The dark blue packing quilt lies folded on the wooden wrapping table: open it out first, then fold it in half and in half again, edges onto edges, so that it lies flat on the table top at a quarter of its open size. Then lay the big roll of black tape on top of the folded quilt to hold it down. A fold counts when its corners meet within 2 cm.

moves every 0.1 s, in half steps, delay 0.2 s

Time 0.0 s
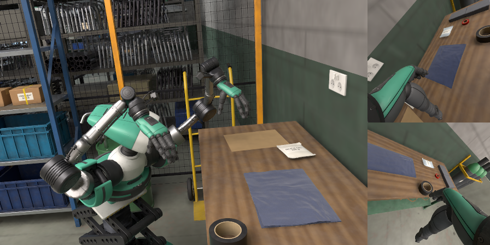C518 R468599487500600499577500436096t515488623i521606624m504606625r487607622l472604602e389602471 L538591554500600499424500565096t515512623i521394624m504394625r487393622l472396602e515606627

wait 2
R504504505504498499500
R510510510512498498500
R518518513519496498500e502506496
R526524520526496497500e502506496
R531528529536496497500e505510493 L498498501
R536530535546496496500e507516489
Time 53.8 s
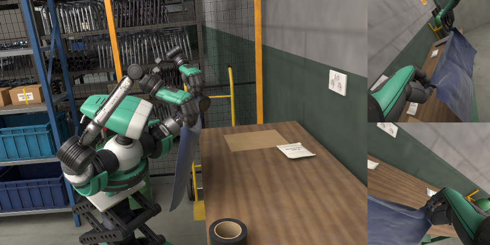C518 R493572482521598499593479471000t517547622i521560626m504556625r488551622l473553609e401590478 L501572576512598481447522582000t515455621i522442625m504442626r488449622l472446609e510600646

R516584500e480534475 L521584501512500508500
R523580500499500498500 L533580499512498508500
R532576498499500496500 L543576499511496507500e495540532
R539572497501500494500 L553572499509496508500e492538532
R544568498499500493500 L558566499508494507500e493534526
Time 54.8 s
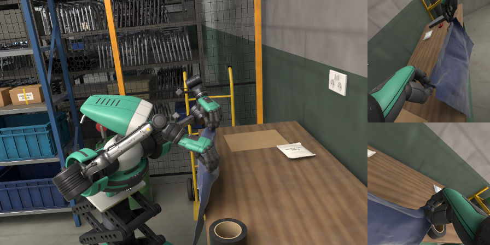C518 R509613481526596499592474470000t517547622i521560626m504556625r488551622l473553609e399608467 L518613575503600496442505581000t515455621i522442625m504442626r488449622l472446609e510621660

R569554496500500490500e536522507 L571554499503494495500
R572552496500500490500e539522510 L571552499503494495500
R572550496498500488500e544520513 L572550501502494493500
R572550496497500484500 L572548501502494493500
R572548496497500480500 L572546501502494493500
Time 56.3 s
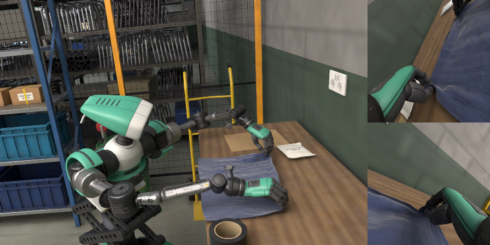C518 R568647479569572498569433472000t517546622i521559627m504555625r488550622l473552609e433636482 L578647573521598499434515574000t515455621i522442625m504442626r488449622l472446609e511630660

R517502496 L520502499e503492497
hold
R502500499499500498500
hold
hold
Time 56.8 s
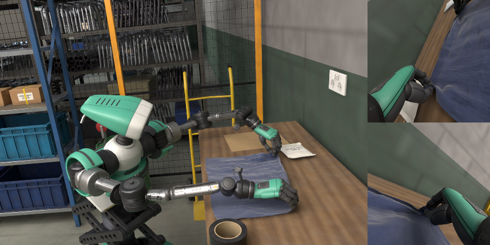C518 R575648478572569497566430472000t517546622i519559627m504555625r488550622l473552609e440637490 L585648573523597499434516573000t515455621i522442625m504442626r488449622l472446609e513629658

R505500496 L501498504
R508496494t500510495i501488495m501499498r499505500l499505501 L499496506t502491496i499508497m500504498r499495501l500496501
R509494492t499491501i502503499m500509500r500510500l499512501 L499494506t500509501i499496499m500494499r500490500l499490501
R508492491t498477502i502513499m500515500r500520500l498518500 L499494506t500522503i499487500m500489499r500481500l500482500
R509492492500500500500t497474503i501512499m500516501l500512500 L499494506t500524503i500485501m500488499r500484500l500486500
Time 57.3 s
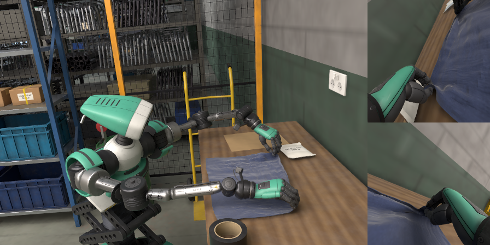C518 R576648478573569497565430472000t517546622i519559627m504555625r488550622l473552609e441637491 L585648573524597499434516573000t515455621i522442625m504441626r488448622l472446609e513629658

R508490494t498477502l501510499 L499494506m500490500r500489500l501490499
R509490495t500491501r500505500l501506499 L501494504t500507500i500496500m500496500
R508488494t500499500m500501500 L500492503t500501500
R503474495m500499500 L498480504m500501500l500499500
R496462495m500499500l500501500 L498466504
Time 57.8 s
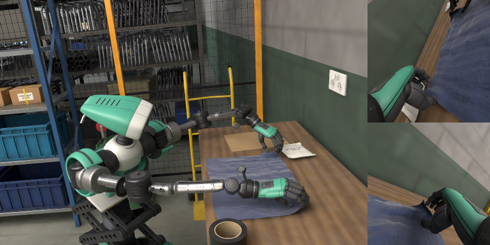C518 R578646476573569497565430472038t515519624i521572625m504573625r487571622l472572609e444633497 L585646575524597500434516573037t515479624i521428626m504427625r487428622l472427609e512629659

R489450496 L498452501
R486446498 L500448500
R490466500 L500466500
R496488501
hold
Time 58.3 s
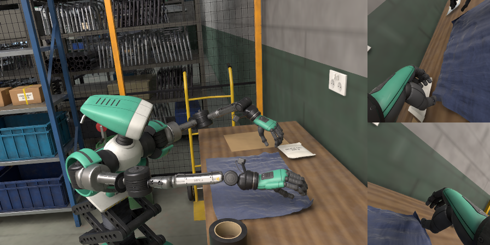C518 R577636475573569497565430472036t515521624i521572625m504572625r487572622l472574609e443628496 L585637576524597500434516573036t515479624i521428625m504428625r487428622l472426609e513628657

hold
L498498501
hold
R497498500 L498496501
R497498500
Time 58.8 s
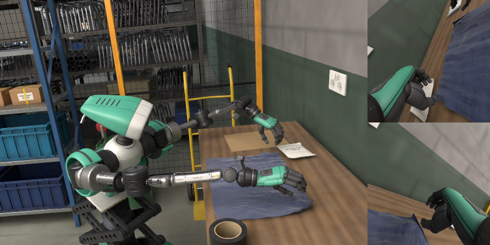C518 R577635475573569497565430472036t515521624i521572625m504572625r487572622l472574609e443627495 L585636575524597500434516573036t515479624i521428625m504428625r487428622l472426609e514627656

R498498501
hold
hold
hold
R500498503t500502500i500499500m500499500r500499500l500499500 L499500498501510502500t500495500i500504500m500505500r500505500l500505500
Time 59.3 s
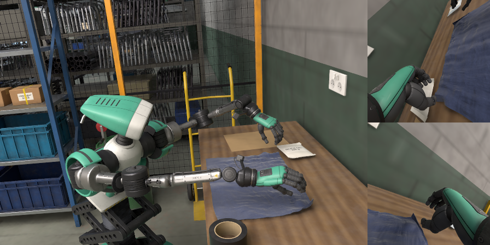C518 R576634475573569497565430472036t515521624i521572625m504572625r487572622l472574609e442627494 L585635576524597500434516573036t515479624i521428625m504428625r487428622l472426609e514627656

R499498506t501507499i499496499m500498499 L499500496503520503500
R501500507t500502500i500499500m500499500 L499500493504526505500t500495500i500504500m500505500r500506500l500505500
R501502507t500507499i500496499m500498499l500499500 L501502492502530506500t500495500i500504500m500505500r500505500l500505500
R502502509t500498501i500500501m500500501 L501506489503532507500t500496500i500504500m500504500
R502502509500500497500 L501508489505532506500i500504500
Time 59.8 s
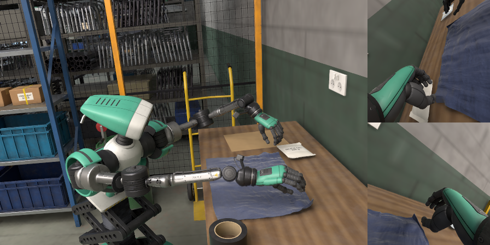C518 R577634476573569497565430472030t515526624i521570625m504570625r487571622l472574609e442627494 L585635575521598499443514581027t515474624i521432625m504432625r487433622l472431609e514627655

R502504512t500496501 L498508488505534506500t500494498
R500506510 L500510490502532506500t500499500
R502506512 L501512489502532506500t500496499i500502500m500501500
R502506512 L500514487505532506500t501492498i500504499m500503499
R503508513 L500514487505532506500t500502500i501500500m500500501
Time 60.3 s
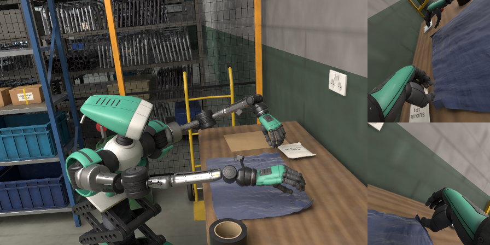C518 R577636478574568497564429472031t515524625i521570626m504570626r487571622l472573609e442628494 L585638572515599496470508595016t515468623i521437625m504436625r487436622l472434609e518626649

R502508512 L500514487503532507500t500504501i500499500m500499500e513490462
R502508512 L500516487503532507500
R502510512 L502516486505532506500
R503512513500500497500 L500518484505532506500
R503514513 L502518486505532506500
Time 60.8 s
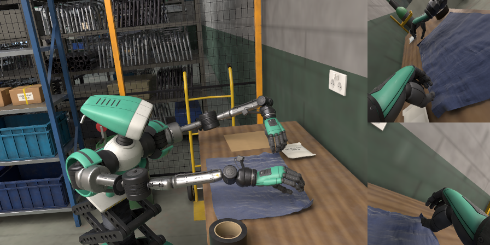C518 R578638481573568497565429472032t515524625i521570626m504570626r487571622l472573609e443630494 L585642568508600497500504600017t515469624i521437625m504437625r487436622l472434609e521625638

R501520514 L500522484505530506500
R501528514 L499526486504530505500
R502534509 L498532488503522503500
R501536507 L499534493501512502500
R500524503 L500524497
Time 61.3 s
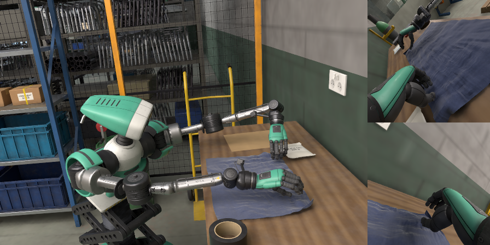C518 R579643485574567497564428472032t515524625i521570626m504570626r487571622l472573609e443635494 L585648564501600499529500596018t515469624i521437625m504436625r487436622l472434609e524624621

L500506500500502500500
hold
L501504502i500499501
Rt499497500 Lt500504500i501495501m500496500r500496500l500496500
R496502501500502500500 L498506507501498502500t500505500i501494501
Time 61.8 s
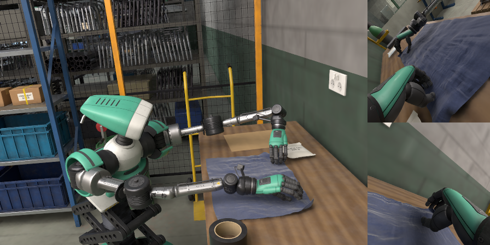C518 R579648486574567497564428472030t516525624i521570626m504570626r487571622l472573609e443638495 L585652563501600499535500594017t515470624i521438625m504437625r487436622l472434609e524625618

R490504503m500500499 L494508512503496503500t500504500m500497500r500497500
R478504508t499496500 L487508516t500505501i500492501m500498501r500498500l500498500
R469502512 L481508518t500505501i500491501m500498501r500497500l500497500
R466502515t499494500e467508459 L475508520t500506501i500491501m500497501
R464502516t499493501e468506464 L473508521503500500500t500506500i501491500m500497500
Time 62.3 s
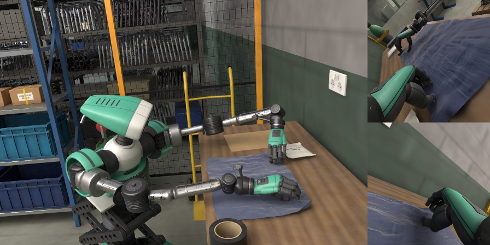C518 R576648487574567497563428471029t515526624i521570626m504570625r487571622l472573609e440640491 L583652565499600500534500594025t515473624i521435625m504433625r487433622l472430609e524626622

R463500514 L475508520t500507500i501491500m500496500r500498500l500498500
R464502513 L477508519m500496500
R473502511t499494501 L480506516t500507500i500492501m500495501r500497500l501497500
R482500509 L484506513t500509500i500491501m500495501r500496500l501496500
R494488505t499493501 L492506509m500495501
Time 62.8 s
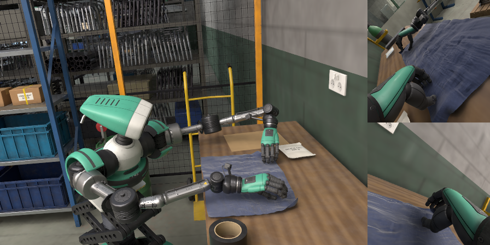C518 R566648490574567497563428471031t515525624i521570626m504570625r487571622l472573609e432643482 L577652569500600500534500594034t515477624i521428625m504428625r487429622l472427609e523629634

R508476501t499494501 L499508506t500502500i501493500m501495500r500497500l500497500
R536476507t500498501 L502508506t500499500i501495500
R561484512t501503500 Lt500499500i501495500m501496500r500497500l500497500
R565500514t501505499 L502508506
R556510512e547480562 Lt500499500i500497500r500500499l499500500
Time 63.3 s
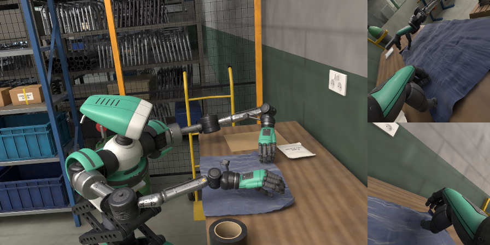C518 R567645492574567497564428471037t514518625i521570626m504570625r487571622l472573609e433641482 L575652571500600500534500594048t515484624i521420625m504422625r487424622l473422609e522629637

R532508505 Lt500494500i499503500m499501500r500503500l500503500
R511500501 Lt501490499i499507500m499503500
Lt501486498i499509500m500505500
Lt501490498r500501500l500501500
Lt500496500m500504500r500503500l500503500
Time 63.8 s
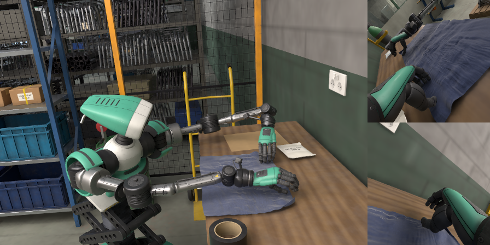C518 R578645494574567497564428471032t515523624i521570626m504570625r487571622l472573609e443637494 L575652572499600500534500594043t515478624i521420625m504420625r487425622l473423609e522629638

Lt499514502i501499500m500499501r500497500l500497500
R503502500 Li501497500l500496500
R506502501 Lm500497501
R504502502 Lt499507501
Lt499507501i500497501
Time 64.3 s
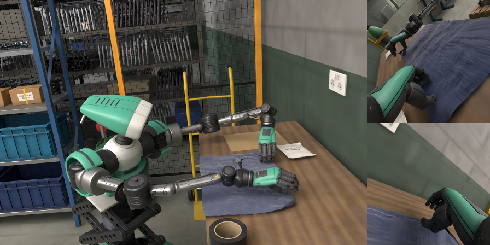C518 R578645494574567497563428471032t515523624i521570626m504570625r487571622l472573609e443638495 L575652572499600500534500594038t516478624i521425625m504424625r487424622l473422609e522629638

Lt500505500m499497501
hold
L501508502t500505500
Lm500497501
Lt500502500i500497500
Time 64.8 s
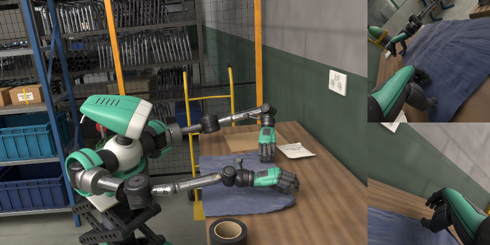C518 R579646494574567497563428471032t515523624i521570626m504570625r487571622l472573609e443638495 L575652572499600500534500594046t515484625i521423626m504423625r487423622l473420609e522629638

hold
R502504499 L501508502t500504500i500494500m500494501r500497500l500497500
R502512493 L501508504502500499500i500494500m500493501
R503516488500498500500 L502508506t500506500i500491500m500490501r500495500l500495500
R502512478 L502508506r500496500
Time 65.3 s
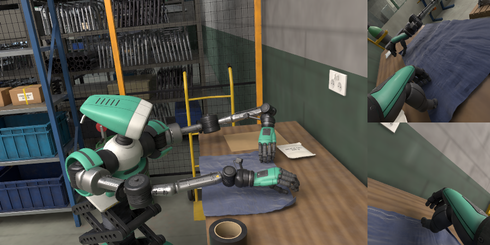C518 R579646494574567497563428471032t515523624i521570626m504570625r487571622l472573609e443638495 L575652572499600500534500594049t515487624i521422625m504422625r487422622l472420609e522629638

R499506470 L502508506t500508499i500491499m500489500r500494500l500495500
R498504466t499499501 L503508507m500490500r500496500l500498500
R498504463 L503508507t500510499i500495500m500489500r500495500l500496500
R500504462t497498501 L503506507t500504500i500500501m501492500l501499500
R499504460t497497500 L503506507t500503501i500500501m501492501r500495500l501497499
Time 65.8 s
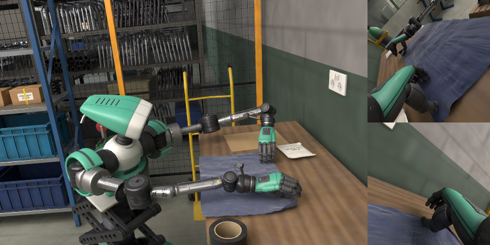C518 R579648488574567498564428472030t517525624i521570626m504570625r487571622l472573609e443638495 L575652574500600500535500594067t515494624i521411625m504412625r487415622l472413609e522630638

R498504463t496496500 L503506507t500500501l500496499
R499504460t496495500 L503506507t500503501i500498500m501494501r500495500l499494498
R498504463t495494501 L503506507t501503500m500497501
R500504464 L503506507t501507500i500495500m500496500r500495500l500496498
R501506469t494494501 L502506506t501507499i500497500
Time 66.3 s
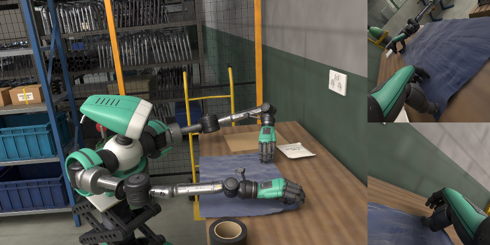C518 R578648479574567498564428472029t517526624i521570626m504570625r487571622l472573609e443636495 L576652575500600499534501594077t514497625i521408626m504402625r487409622l472407608e522630639

R499506470e512478518 L503506507t501509499i500496500m500499500r500495500l500496498
R497514464500502503500t492493500e514486527 L503506507t501509499i500497500
R497508464498502501500e518504532 L503506507i500497500m501503501
R501496479t491490500e513512526 Lt500501500m501505501
R502494493499500498500t491489501e508508514 Lt499496500m501508501
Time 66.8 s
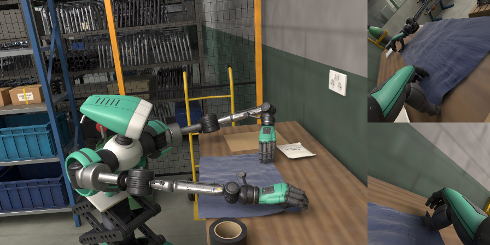C518 R577649471574567498564429471028t518527624i521570626m504570625r487571622l472573609e446631500 L576652577500600500535500594094t516507624i521401625m503394624r487402622l473404607e522630639

R502500499e504504505 Li500501500m501510501
Lm501511501
Rt494496500 Lt500499500m501510501
Li500501500m501511501
R497508497500500503500t495497500e494490487 L501498504503498500500i500501500m500511501
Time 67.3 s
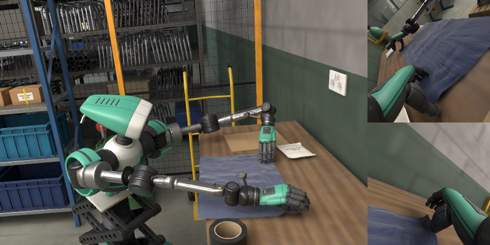C518 R577648468575567497563428471034t514521625i521570626m504570625r487571622l472573609e447632503 L577653577500600499535501594093t515506624i521400625m504395624r487401622l472403606e522630639

R495498504501500504500e481472467 L497488505503496500500m500511501
R493486513e474470454 L493476503m500507501e496488511
R489472522500498503500t498497500e472480456 L488470502500496500500m500498500
R483462521500498503500t501496500i500504500m500503501r500503500l500503500e472484459 L486464501500492500500m500495500
R474460531498496507500t504495500i500509500m500509501r500508500l500509500 L475460504500484500500m500494499
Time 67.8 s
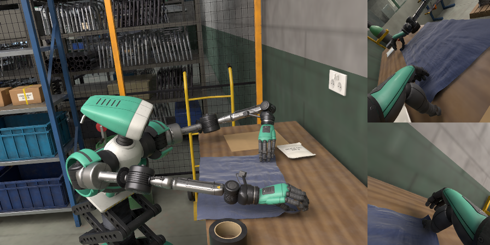C518 R577647469573568497565430471035t510520625i521570626m504570625r487571622l472573609e444628497 L576650577500600500533500594085t515505624i521401625m504408626r487401622l472403606e521629640

R466460538498496510500t505490500i500514500m500514501r500512500l501512500 L468460505500476500500m500496500
R464468532499498511500t504486500i500517500m500516500r500513500l500515499 L468468505497468500500
R466484525500496513500t502484499i500518499m500517499r500516500l500515497 L471482505498464501500
R473496517500496513500t501486499i500514499m500515499r500516499l500513497 L475492504500464500500
R477498513500496513500t500491500 L480494503500466500500
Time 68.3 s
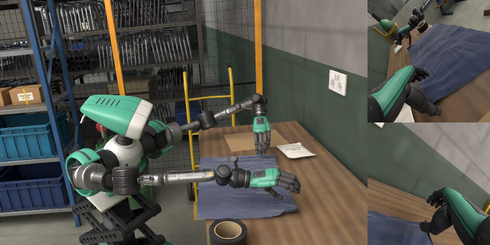C518 R569637477569573498569433473059t514510625i521584626m504584626r487583622l473586609e435620486 L569640578500600499515501599089t515505624i521401625m504401625r487401622l472403606e518627649

R479498509500496513500l500504499 L481496502500466500500
R478496508500496513500m500501500r500502500 L484494503500464500500
R479496506499496511500i500501500e490478498 L484494503500464500500
R481496505499496511500 L484496503500464500500
R483498504500496513500 L484498503500464500500
